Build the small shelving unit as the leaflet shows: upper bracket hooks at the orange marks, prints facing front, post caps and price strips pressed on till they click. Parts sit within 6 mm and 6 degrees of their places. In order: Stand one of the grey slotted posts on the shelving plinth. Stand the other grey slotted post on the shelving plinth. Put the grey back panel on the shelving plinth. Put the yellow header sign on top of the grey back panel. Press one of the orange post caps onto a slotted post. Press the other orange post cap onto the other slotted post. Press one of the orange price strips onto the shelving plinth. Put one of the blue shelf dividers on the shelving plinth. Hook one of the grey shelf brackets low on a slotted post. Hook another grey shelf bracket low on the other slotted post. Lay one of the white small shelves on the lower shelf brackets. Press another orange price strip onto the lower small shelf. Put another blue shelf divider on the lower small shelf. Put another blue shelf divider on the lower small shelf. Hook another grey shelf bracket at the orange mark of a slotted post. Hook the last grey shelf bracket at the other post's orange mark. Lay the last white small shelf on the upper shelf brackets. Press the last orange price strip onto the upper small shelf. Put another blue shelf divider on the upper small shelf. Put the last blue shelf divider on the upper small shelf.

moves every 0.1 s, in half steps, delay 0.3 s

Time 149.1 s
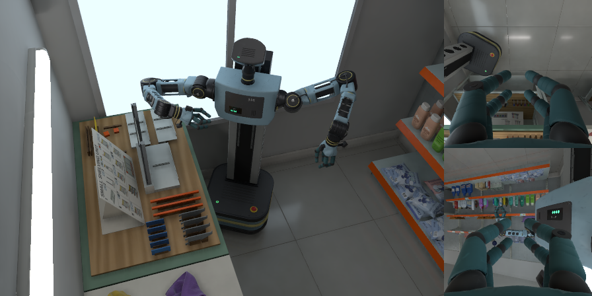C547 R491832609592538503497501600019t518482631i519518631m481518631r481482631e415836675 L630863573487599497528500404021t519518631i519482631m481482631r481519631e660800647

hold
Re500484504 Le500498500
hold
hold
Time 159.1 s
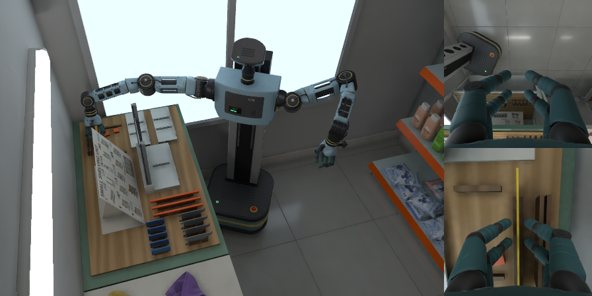C547 R345884628509595471404500472019t518482631i519518631m481518631r481482631e413824666 L630863572487599497528500404021t519518631i519482631m481482631r481519631e660800647

Rt500505500i500495500m500495500r500506500
Rt500505500i500495500m500495500r500506500
Rt500506500i500495500m500495500r500506500
Rt500505500i500495500m500495500r500501500
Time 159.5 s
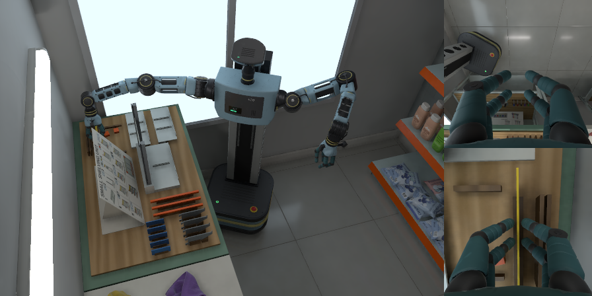C547 R345884628509595471404500472008t518488631i519512631m481513631r481488631e413824666 L630863572487599497528500404021t519518631i519482631m481482631r481519631e660800647

Rt500505497i500491496m500492496r500509495
Rt500515490i500475484m500475485r500525484
Rt500525483i500463471m500464472r500537471
Rt500527481i500461468m500462468r500539467
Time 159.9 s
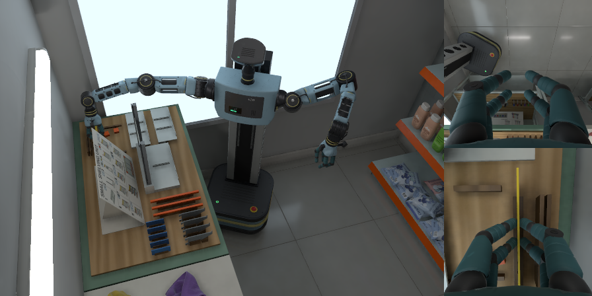C547 R345884629509595471404500472000t518493632i519509632m481509632r481493632e413824666 L630863572487599497528500404021t519518631i519482631m481482631r481519631e660800647

Rt500526483i500462469m500463470
Rr500538468
R503496501
R501484502
R501470502
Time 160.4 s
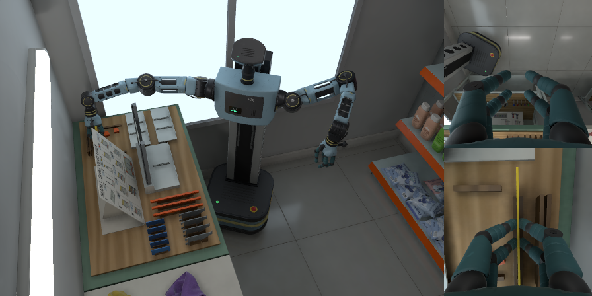C547 R345884629509595471404500472000t518494630i519506631m481507630r481494630e413824666 L630863572487599497528500404021t519518631i519482631m481482631r481519631e660800647

R500456500
R503450501
R503450501
R503456501
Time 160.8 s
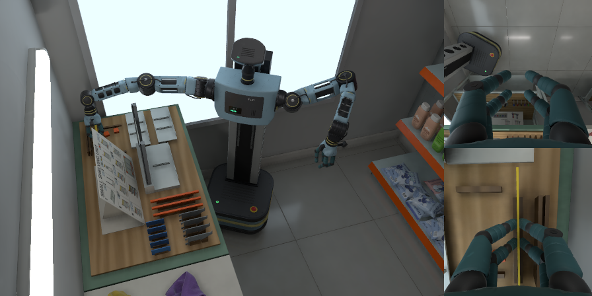C547 R345882629509595471404500472000t518494630i519506631m481507630r481494630e413823666 L630863572487599497528500404021t519518631i519482631m481482631r481519631e660800647

R503470501
hold
hold
hold
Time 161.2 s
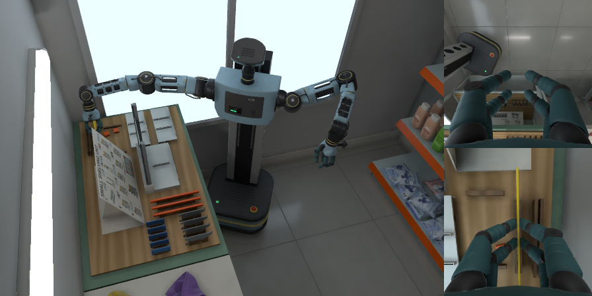C547 R345874628508595470404500472000t518494630i519506630m481507630r481494630e414821667 L630863572487599497528500404021t519518631i519482631m481482631r481519631e660800647

hold
R511474500
R520446496499502498500
R534412492500504500500
R543386489500506500500
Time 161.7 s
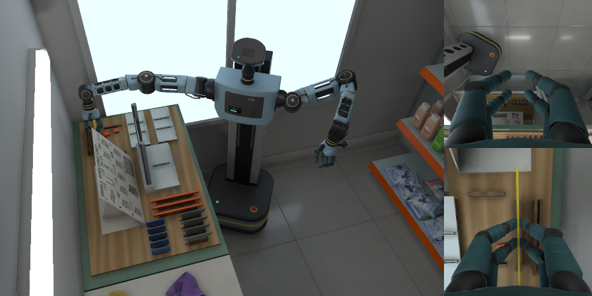C547 R345873628509595471404500472000t518494630i519506630m481507630r481494630e414820667 L630863572487599497528500404021t519518631i519482631m481482631r481519631e660800647

R549368488499508503500
R551362487501508502500
R552360489500508500500
R552358489502506499500
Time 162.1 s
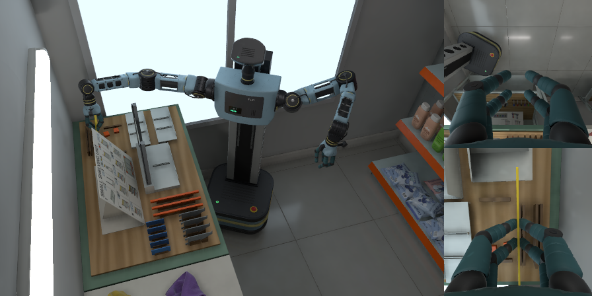C547 R349862627509595470404500473000t518494630i519506630m481507630r481495630e414821673 L630863572487599497528500404021t519518631i519482631m481482631r481519631e660800647

R554358488502506499500
R556358488500506500500
R557358487500506500500
R561362485500508500500e524408490
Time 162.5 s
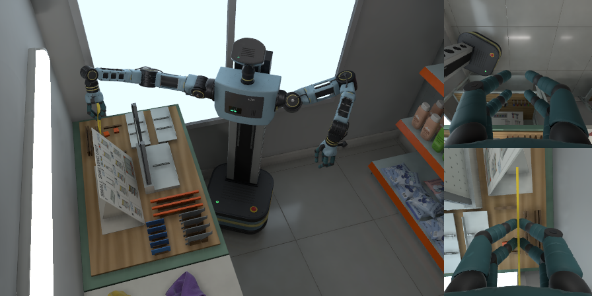C547 R357840625506595470403499478000t518494630i519506630m481507630r481495630e414819675 L630863572487599497528500404021t519518631i519482631m481482631r481519631e660800647

R572370481500510500500e531406502
R585380480500512500500e535414511
R601396477500514500500e533434523
R615414474500514500500t500525484i500462468m500463469e529450529
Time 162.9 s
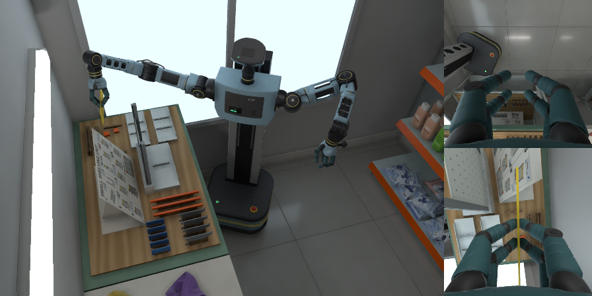C547 R365817622505595470402499481000t518494630i519506630m481507630r481495630e417806673 L630863572487599497528500404021t519518631i519482631m481482631r481519631e660800647

R624440470500516500500e526462537
R627460466499516498500e528466540
R611480471501514497500e530470540
R588492478501512497500e526474532
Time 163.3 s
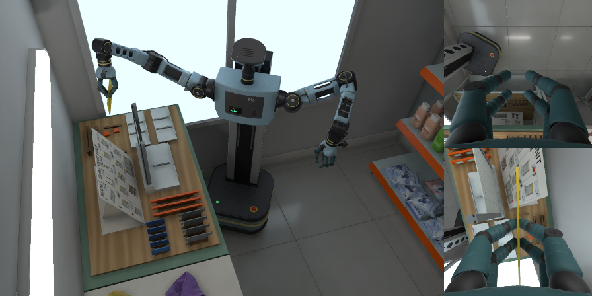C547 R380799618501595470401498489000t518494630i519506630m481507630r481495630e422794676 L630863572487599497528500404021t519518631i519482631m481482631r481519631e660800647

R556500488e517484519
hold
hold
hold
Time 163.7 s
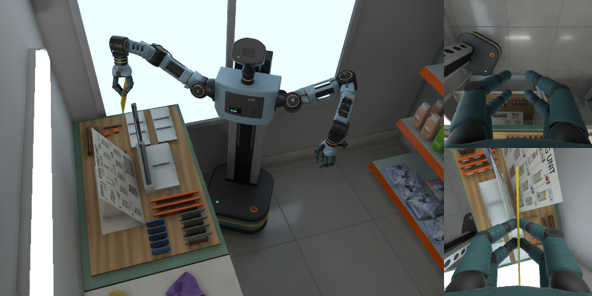C547 R399794613498596471400497497000t518494630i519506630m481507630r481494630e426789682 L630863572487599497528500404021t519518631i519482631m481482631r481519631e660800647

R503498501499500498500
R503498501
hold
B500499505
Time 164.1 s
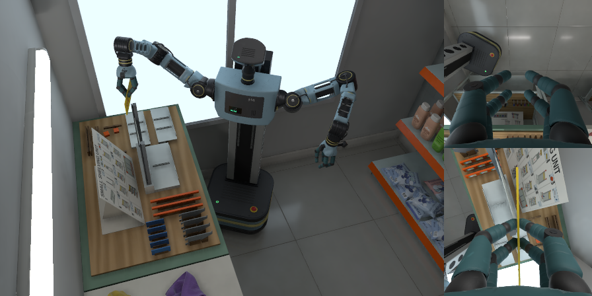C547 R402794612499596471400498499000t518494630i519506630m481507630r481494630e427788684 L630863572487599497528500404021t519518631i519482631m481482631r481519631e660800647

B501497518
B501494536
B502492550
B503491558
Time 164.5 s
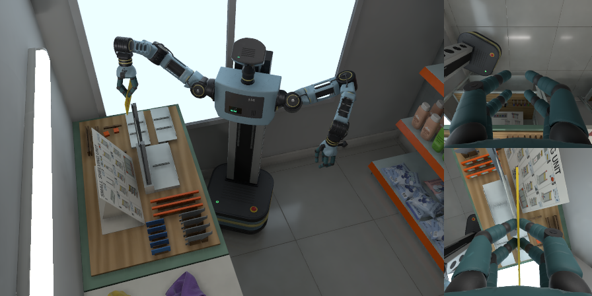C547 R402794611499596470400499498000t518494630i519506630m481507630r481494630e427788683 L631863573487599496529500404021t519518631i519482631m481482631r481519631e660800648

B503491558
B502492552
B501494539
B500497521
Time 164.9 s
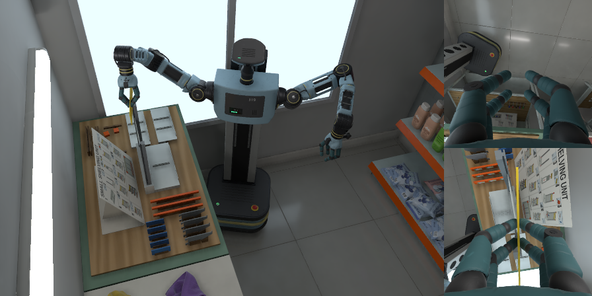C547 R408794592503596471401499484000t518494630i519506630m481507630r481494630e423788666 L640863586487599495542500409021t519518631i519482631m481482631r481519631e659800664

hold
hold
hold
hold
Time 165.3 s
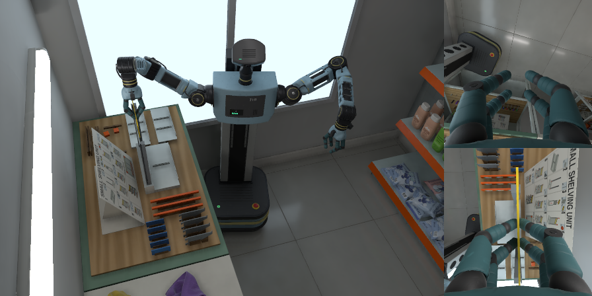C547 R416794576507596471404499473000t518494630i519506630m481507630r481494630e422788652 L646863598488599493552500415021t519518631i519482631m481482631r481519631e656800678

hold
hold
hold
R497514503e498504510 L478490498499504503500t500507500i500492500m500492500r500507500
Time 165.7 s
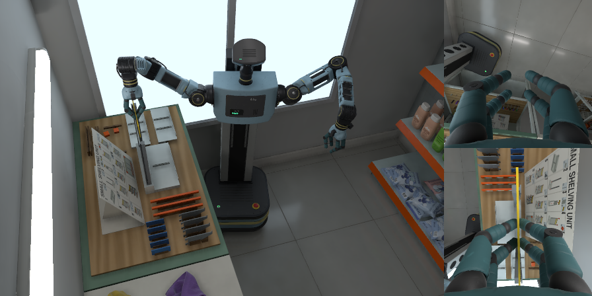C547 R416794577507596471404499473000t518494630i519506630m481507630r481494630e422788652 L646863598488599493552500415021t519518631i519482631m481482631r481519631e656800678

R493526503e496508517 L451480492499506507500t500519500i500480500m500480500r500519500
R493526503e497508514 L417466487498510512500t500530500i500469500m500469500r500530500
Re499504509 L394458484498514516500t500536500i500463500m500463500r500537500
L378452482497516519500t500531500i500468500m500468500r500533500
L370448480497518519500m500478499r500522499
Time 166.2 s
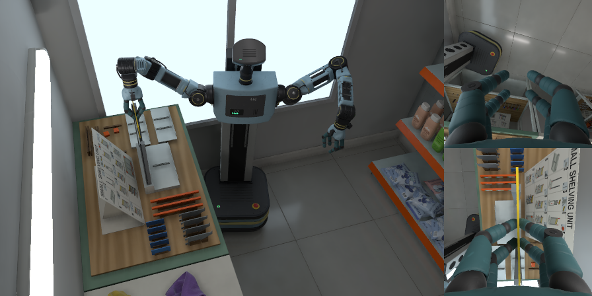C547 R416796577507596471404499473000t518494630i519506630m481507630r481494630e421789653 L643862597487599493551501414034t519525631i519476631m481476632r481524631e656800677

L368448479496518521500i500489499
L368448479498518520500m500496499
Rt500524485i500462467m500462468r500538469 L372450480498518520500
L381452480496516521500e505662320
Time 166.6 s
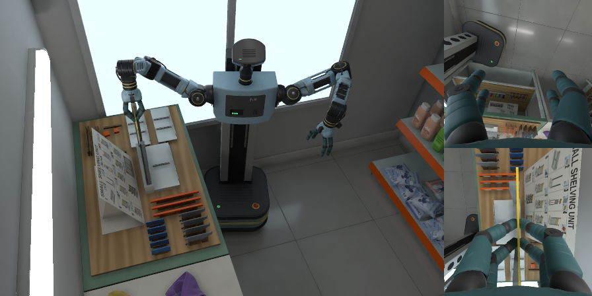C547 R415798577507596471404499473000t518494630i519506630m481507630r481494630e421789654 L625854594478597493544503410110t519564632i519438632m481438632r481562632e660805670

L383452479496514521500e473650312
L376450478496516521500e446600319
L367446478497518519500e435548334
L362446480497518519500e426512353
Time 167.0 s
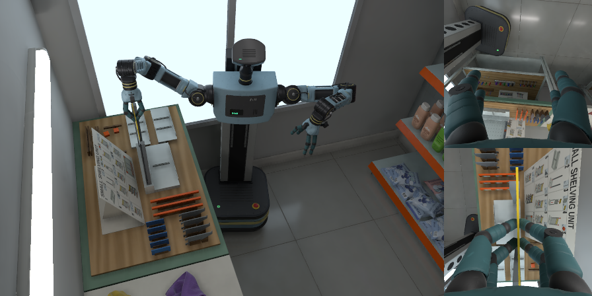C547 R415798577507596471404499473000t518494630i519506630m481507630r481494630e421789654 L603846591468595495534506406112t519566631i519434631m481434631r481566631e666824648

L362446480497518519500
L364446481496518521500
L366446480496518521500
L366446480496518521500
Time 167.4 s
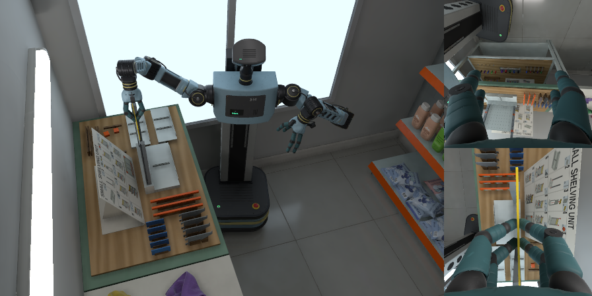C547 R415798577507596471404499473000t518494630i519506630m481507630r481494630e421789655 L583838586458591496525508403112t519566631i519434631m481434631r481566631e656836620

L365446478496518521500
L365446478496518521500
L363446479496518521500
L366448480496516521500
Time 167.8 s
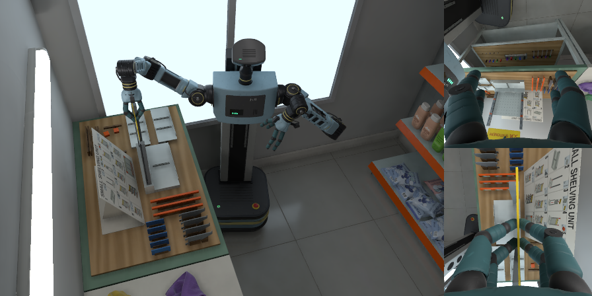C547 R415798577507596471404499473000t518494630i519506630m481507630r481494630e421789655 L560829583448586500513508401112t519566631i519434631m481434631r481566631e641834601

R503498503 L366448480494516522500
L368448479494516522500e399466466
L367446478494516522500e397464476
L367446478494516522500e395462483
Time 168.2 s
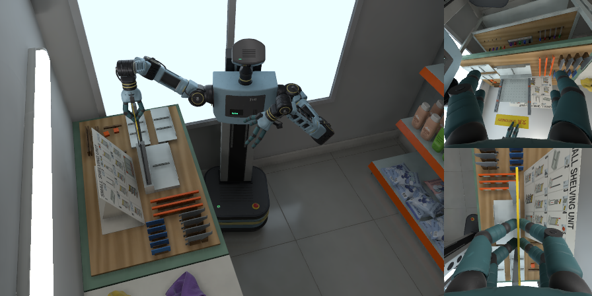C547 R415798577507596471404499473000t518494630i519506630m481507630r481494630e421789655 L538820579440580505502508400112t519566631i519434631m481434631r481566631e624830590

L365448478496516521500e392462491
L365446478496516521500e387460499
L367448478496516521500e386456508
L372450478496516521500e388454518
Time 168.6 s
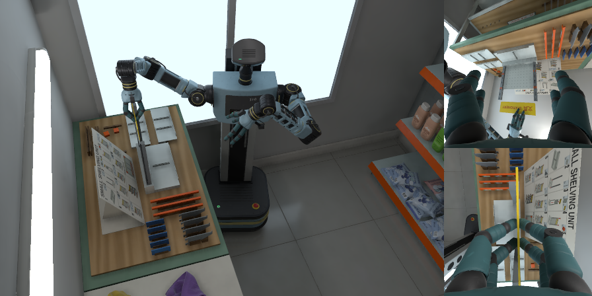C547 R415798577507596471404499473000t518494630i519506630m481507630r481494630e421789655 L516812575433573510491505401112t519566631i519434631m481434631r481566631e607823585

L388456482495512519500
L411464485496510517500
L442476490
L469486493497502508500
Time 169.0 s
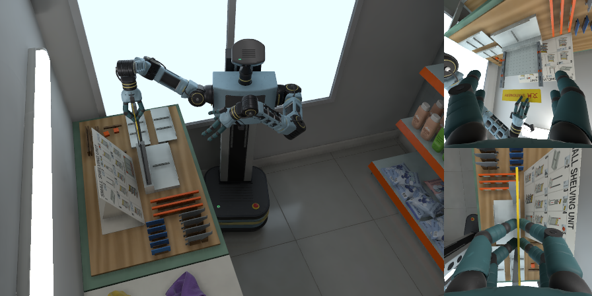C547 R415798577507596471404499473000t518494630i519506630m481507630r481494630e421789655 L494803571427566517480503402112t519566631i519434631m481434631r481566631e588816586

hold
hold
hold
hold
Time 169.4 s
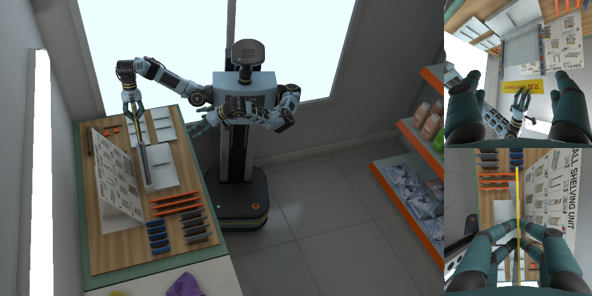C547 R415798577507596471404499473000t518494630i519506630m481507630r481494630e421789655 L481798569424562520475500403112t519566631i519434631m481434631r481566631e577810589

hold
hold
L505500502
R502498506 L506500504
L506500504
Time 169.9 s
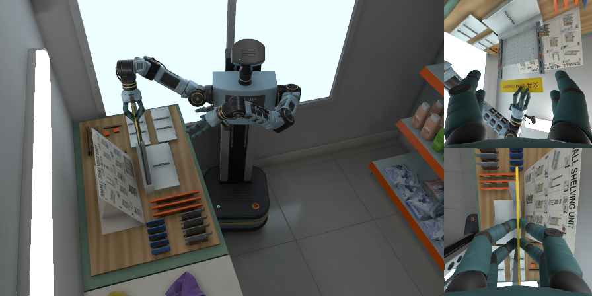C547 R415798577507596471404499473000t518494630i519506630m481507630r481494630e421789655 L481798568423561519476499403112t519566631i519434631m481434631r481566631e577810589

hold
hold
R503500503
R503502503
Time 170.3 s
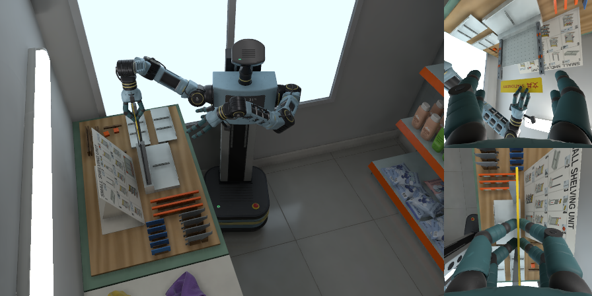C547 R415798577507596471404499473000t518494630i519506630m481507630r481494630e421789655 L481798568423561519476499403112t519566631i519434631m481434631r481566631e577811589

R503506503
R503508503
R502510504e500500506
hold
hold
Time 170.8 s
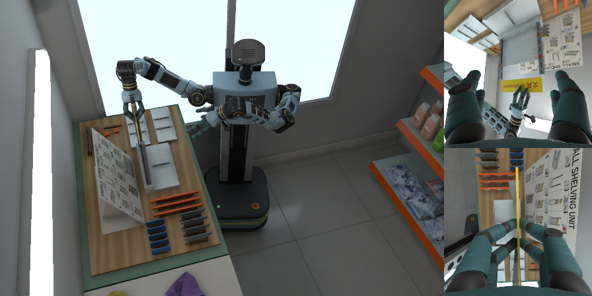C547 R415799577507596471404499473000t518494630i519506630m481507630r481494630e421790655 L481798568423561519476499403112t519566631i519434631m481434631r481566631e577811589

hold
hold
R503504501
R503510501
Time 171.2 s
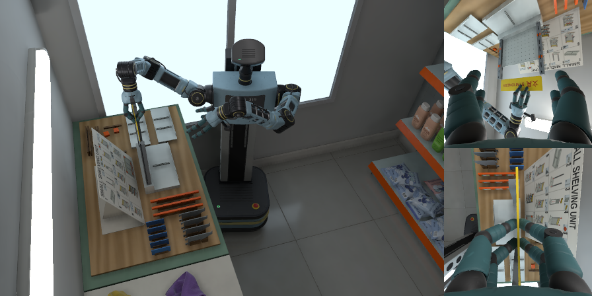C547 R415800577507596471404499473000t518494630i519506630m481507630r481494630e421790656 L481798569423561519476499403112t519566631i519434631m481434631r481566631e577811589

hold
R503504503
hold
hold
R502520504
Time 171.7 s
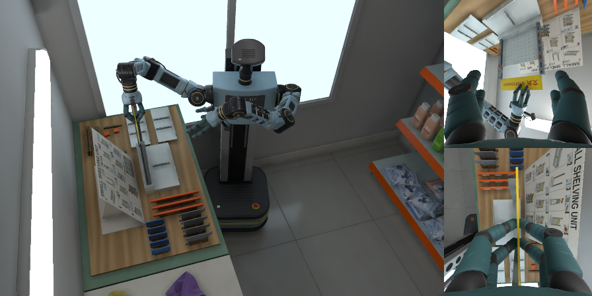C547 R415801577507596471404499473000t518494630i519506630m481507630r481494630e420791656 L481798568423561519476499403112t519566631i519434631m481434631r481566631e577811589

R502544504501500502500
R502566504
R503576503t500523486m500462467
R505572502
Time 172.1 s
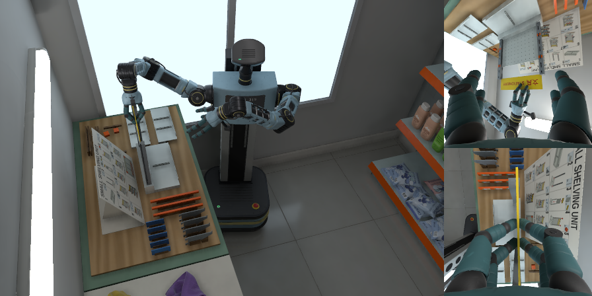C547 R415802577507596471404499473000t518494630i519506630m481507630r481494630e420791657 L481798569423561519476499403112t519566631i519434631m481434631r481566631e577811589

R505560502
R505548502
R503536503500500500500
R503522503
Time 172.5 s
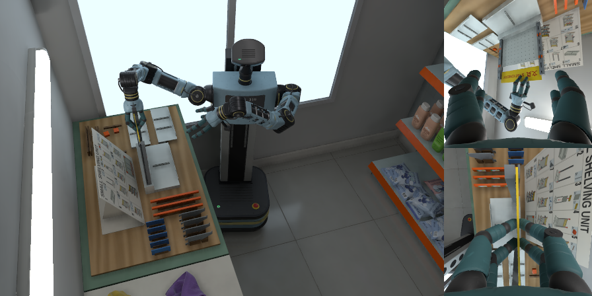C547 R414814577506596471404498473000t518494630i519506630m481507630r481494630e416800659 L481798569423561519476499403112t519566631i519434631m481434631r481566631e577811589

hold
R502506504
hold
hold
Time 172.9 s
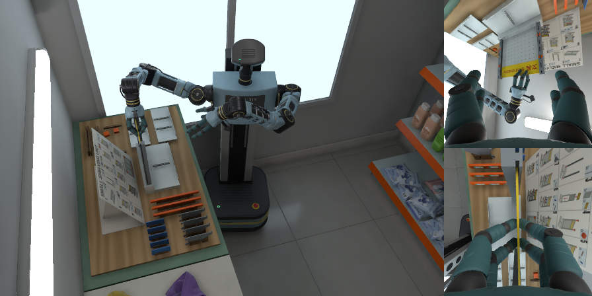C547 R415821577506595471404498473000t518494630i519506630m481506630r481494630e415803661 L481798569423561519476499403112t519566631i519434631m481434631r481566631e577811589

hold
Rt500512494i500478486m500478486r500522487
Rt499500500i500500501m500501500r500501500
Rt500498500i500502500m500502500r500498500
Rt500496500i500504500m500504500r500496500
Rt500490500i500509499m500509500r500489500
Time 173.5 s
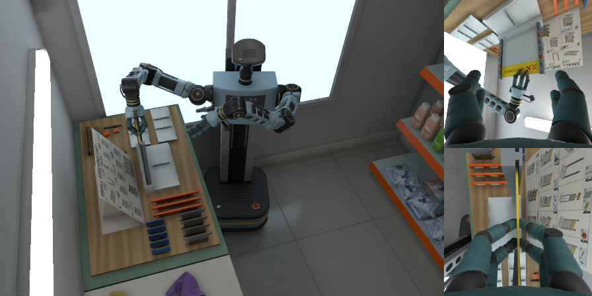C547 R415821577506595471404498473000t519494630i519507630m481507630r481494631e415803661 L482798569423561519476499403112t519566631i519434631m481434631r481566631e577811589

Rt500489500i500510499m500510500r500488499
Rt500493501i500508500m500507500r500491500
Ri500504501r500496501
R502488506i500501501r500500501
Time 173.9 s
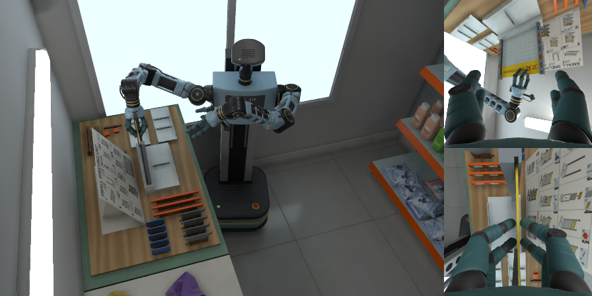C547 R414822577506596471404498473009t518487630i519513630m481513631r481488631e415803661 L481798568423561519476499403112t519566631i519434631m481434631r481566631e577811589

R500474511
R500458515
R500442520m500500501e510474498
R500440520e519458505
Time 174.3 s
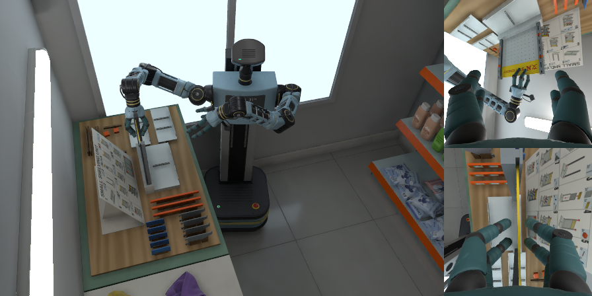C547 R415821577506596471404498473020t518482631i519518631m481518631r481482631e415803661 L481798569423561519476499403112t519566631i519434631m481434631r481566631e577811589

R501444517e523454508
R502458514
hold
hold
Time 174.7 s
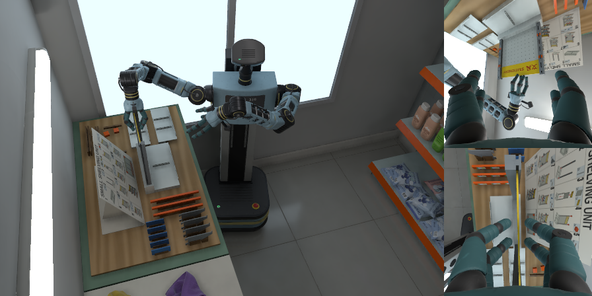C547 R414812580506596471404498473020t518482631i519518631m481518631r481482631e417800661 L481798569423561519476499403112t519566631i519434631m481434631r481566631e577811589

hold
hold
hold
R483490511500508500500 L526510504501496497500
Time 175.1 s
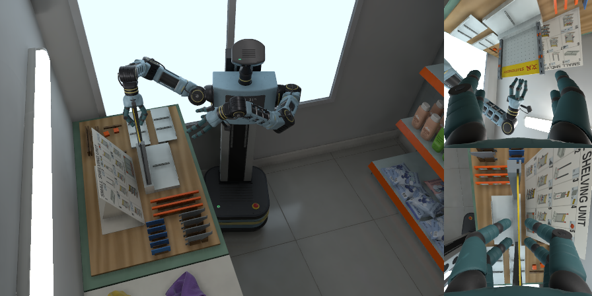C547 R414809581506596471404498473020t518482631i519518631m481518631r481482631e419795662 L481798569423561519476499403112t519566631i519434631m481434631r481566631e577811589

R460480519501518497500 L551524507501492493500
R432470530502530495500e516474506 L584542510501488487500
R412462539501538493500e522464506 L608556514503484481500
R399462549503544492500e522464500 L623564514504482479500
R395466555504546494500e516472491 L628568516504480479500
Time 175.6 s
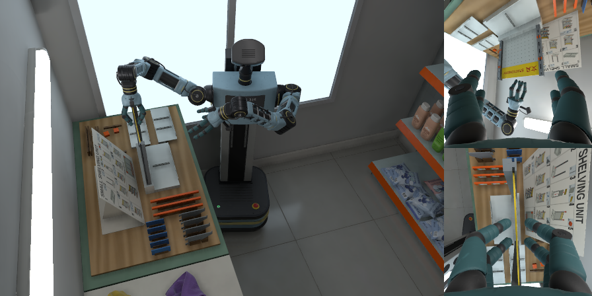C547 R411807582506596471403499477020t518482631i519518631m481518631r481482631e419795662 L484800569423562517478500403112t519566631i519434631m481434631r481566631e580813588

R395480559506548493500e509482485 L631570517503480477500
R396494563508548492500e505490485 L631572517505480476500
R400514568508548492500e496500491 L631572517505482476500
R405532572510548492500e493508494 L632572516505482476500
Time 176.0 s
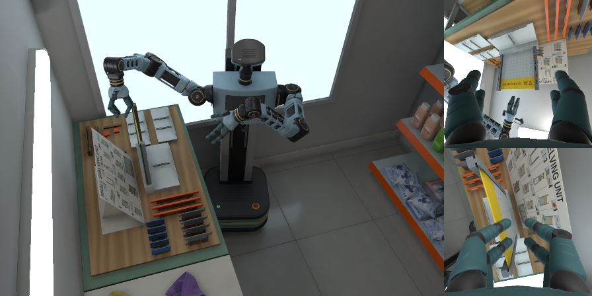C547 R396802589505596472400504499020t518482631i519518631m481518631r481482631e422790663 L502809570428569510488503401112t519566631i519434631m481434631r481566631e597821585

R409548579511546491500e489516500 L632570516505482476500
R415562581514546492500 L632570516504480474500
R424576584516544491500 L632570514504480474500
R433588584518542490500 L630570515505480476500e599522556
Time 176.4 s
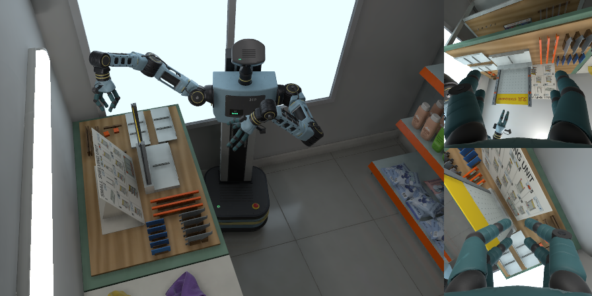C547 R379803599503597474404510525020t518482631i519518631m481518631r481482631e422789661 L523821573436576504500505400112t519566631i519434631m481434631r481566631e615829587

R441598583518540490500 L632570514505480476500
R451604581518538490500 L632570514505480476500
R459610578518534492500 L632570516505480476500
R464614576520532492500t500494500i500505500m500505500r500494500 L631570517505480476500
